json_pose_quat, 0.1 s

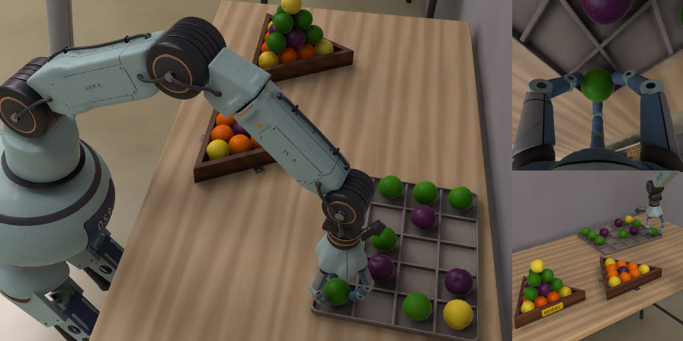R 582 -106 41, 1 0 -100, 35 -94 1, 48, tips 0 -32 146, 28 16 146, -27 16 146. Base. Camera 614 -895 1113, -17 69 -70, 97 24 0
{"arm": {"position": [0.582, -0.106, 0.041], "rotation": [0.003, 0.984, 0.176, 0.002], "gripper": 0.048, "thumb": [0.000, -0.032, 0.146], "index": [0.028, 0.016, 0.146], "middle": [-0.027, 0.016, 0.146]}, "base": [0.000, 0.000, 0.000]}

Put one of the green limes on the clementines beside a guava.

{"arm": {"position": [0.582, -0.106, 0.043], "gripper": 0.033, "thumb": [0.000, -0.024, 0.144], "index": [0.017, 0.010, 0.143], "middle": [-0.016, 0.009, 0.143]}}
